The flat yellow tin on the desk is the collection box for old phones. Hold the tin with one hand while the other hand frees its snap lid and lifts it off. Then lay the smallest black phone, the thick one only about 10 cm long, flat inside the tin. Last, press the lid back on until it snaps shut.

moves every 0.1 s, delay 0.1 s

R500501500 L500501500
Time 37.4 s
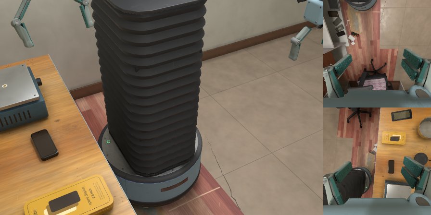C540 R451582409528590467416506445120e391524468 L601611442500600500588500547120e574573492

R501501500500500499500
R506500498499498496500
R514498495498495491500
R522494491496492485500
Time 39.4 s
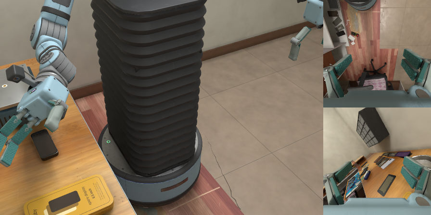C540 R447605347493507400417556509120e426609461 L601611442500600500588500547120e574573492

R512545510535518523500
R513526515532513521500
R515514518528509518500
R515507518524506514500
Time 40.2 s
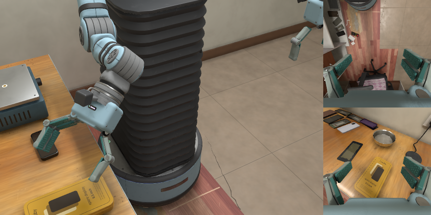C540 R457623358451556433415488552120e462603451 L601611442500600500588500547120e574573492

R500501501501500500500
hold
hold
hold
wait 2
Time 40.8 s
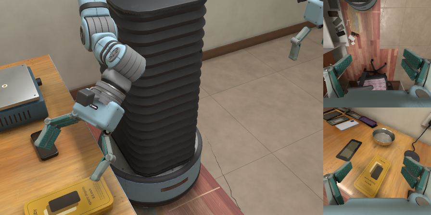C540 R457623358451557434416487552120e463602451 L601611442500600500588500547120e574573492

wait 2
R499511499500500500461
R498521497
R497528496
R496533496
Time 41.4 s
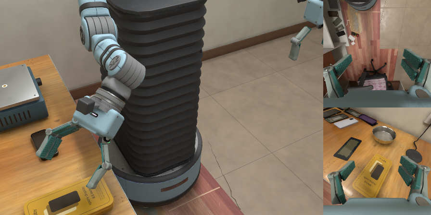C540 R457629357450557434416487552101e463602451 L601611442500600500588500547120e574573492

R496535496
R497532496
R498525498
R500520500
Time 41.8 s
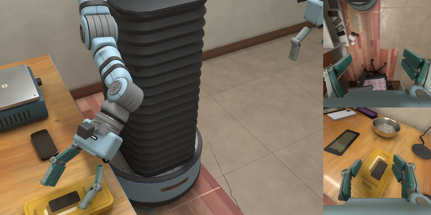C540 R455642355450557434416486552081e463600449 L601611442500600500588500547120e574573492

R501513500
R500510500
R498507502501497499500
R497507504501494499500
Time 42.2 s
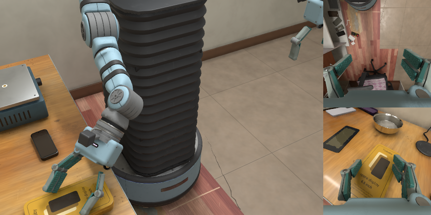C540 R455646355451556433415487552081e464597448 L601611442500600500588500547120e574573492

R496507505501492500500
R494507507501490501500
R494507508502489501500
R494507508502489500500
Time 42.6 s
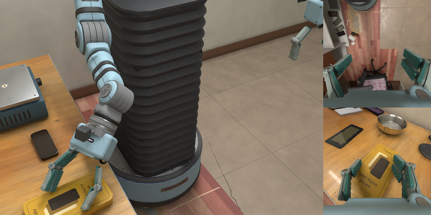C540 R454646358460556428409488541081e458607454 L601611442500600500588500547120e574573492

R494507507501489500500
R494506507501489501500
R495506507501489501500
R495506507501489501500
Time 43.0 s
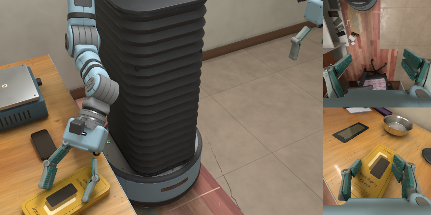C540 R452646361472556422404488526081e448614461 L601611442500600500588500547120e574573492

R496506506502491501500
R497506504502493500500
R497506502
R498505501501499501500
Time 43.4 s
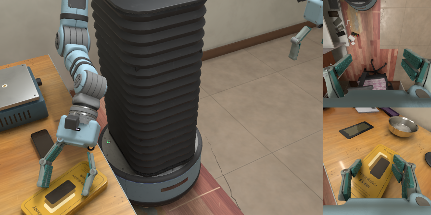C540 R451646363482556419402488514081e440616465 L601611442500600500588500547120e574573492

R499498500
R499491500501501501500
R499487499501507500500
R500487499501513499500
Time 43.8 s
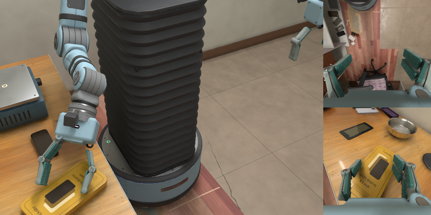C540 R451643363480557420402487515081e439616465 L601611442500600500588500547120e574573492

R501492499500516499500
R501495499500517500500
R501498499500518500500
R501498499500517500500
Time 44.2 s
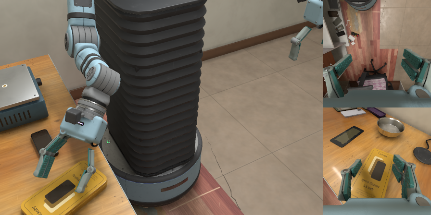C540 R451640363465557426407489535081e448613461 L601611442500600500588500547120e574573492

R501498500500517500500
R501497501499516500500
R501498501499513500500
R501498501500510499500
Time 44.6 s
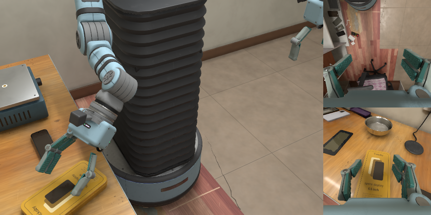C540 R451639362447557437419489558081e458607455 L601611442500600500588500547120e574573492

hold
hold
R500501501500500500500
hold
R500503500
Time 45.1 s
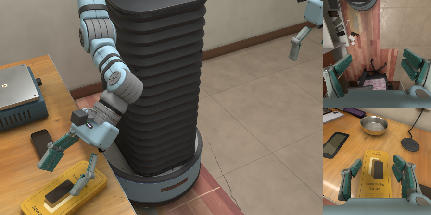C540 R451638363443557441423490563081e462604452 L601611442500600500588500547120e574573492

R500509500500502502500
R501516500501503503500
R501518501
R501517501501501500500
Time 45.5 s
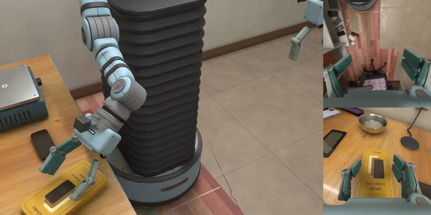C540 R451642362440556443426487566081e464602451 L601611442500600500588500547120e574573492

R500513500
R500509500
R500506500501498500500
R500506501501495500500
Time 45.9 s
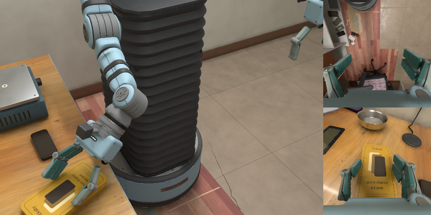C540 R451646362440556443426487566081e465599449 L601611442500600500588500547120e574573492

R500506501501492500500
R500506501501491500500
R499506501501492500500
R499506500501494500500
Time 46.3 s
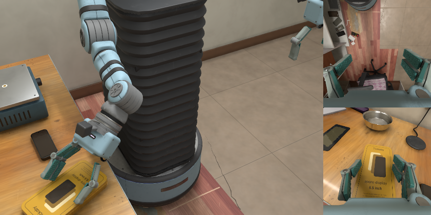C540 R452646363446556437420488558081e462605454 L601611442500600500588500547120e574573492

R500505500501496500500
R500504500
R500498500
R499490500
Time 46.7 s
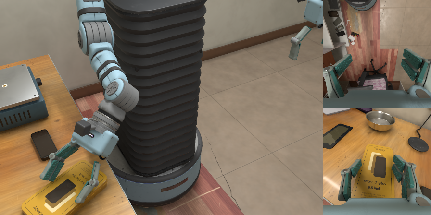C540 R452646363449556435417488555081e459608456 L601611442500600500588500547120e574573492

R499482500500500499500
R500480501499501498500
R500487501
hold
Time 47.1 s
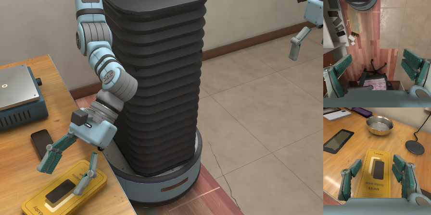C540 R452639363450557435417489555081e458608456 L601611442500600500588500547120e574573492

hold
R500501500
R500501500500501500531
R500504500500504500500
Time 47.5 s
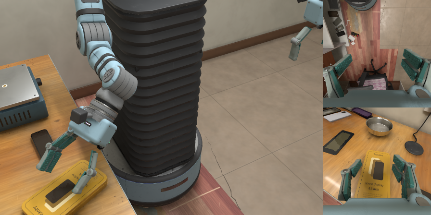C540 R451638363449557435417489555081e458608456 L601611442500600500588500547120e574573492

R499507499500507500500
R499511498500507499500
R499515498500506499500
R499516498500504500500
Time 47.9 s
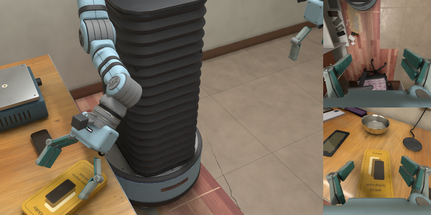C540 R451641362444557439422490562112e461605453 L601611442500600500588500547120e574573492

R499516499
R499513500
R499510500
hold
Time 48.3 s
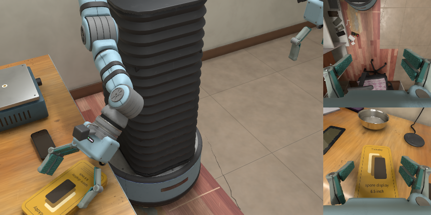C540 R450647362442556441424489565112e463601450 L601611442500600500588500547120e574573492

hold
hold
R500501500501500499462
hold
R500501500500500500500
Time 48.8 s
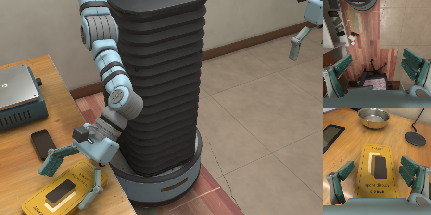C540 R450648362442557442424490564111e463601450 L601611442500600500588500547120e574573492

hold
hold
hold
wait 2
R500502500500500500510
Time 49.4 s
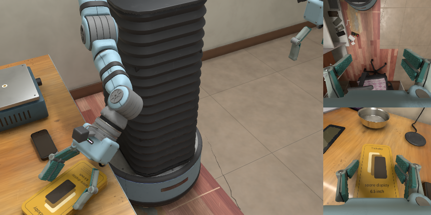C540 R450648361442557442424490564092e463601450 L601611442500600500588500547120e574573492

R500502500500500500508
R500501500
hold
R500501500
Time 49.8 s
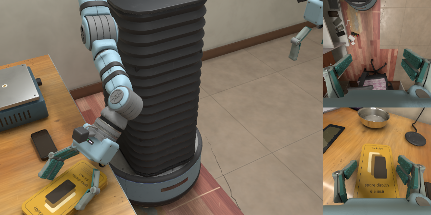C540 R450648361442557442424490564101e463600450 L601611442500600500588500547120e574573492

R500502500500499500500
R500503499
hold
R500501500
